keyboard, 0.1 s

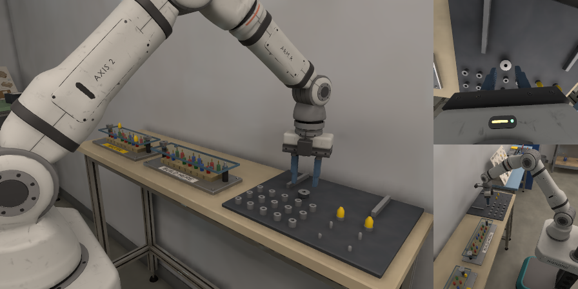R 217 313 709, 0 100 0, 89 0 -45, 40. Base. Camera 373, 0 29 96, 100 1 0

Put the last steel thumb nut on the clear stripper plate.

> f3
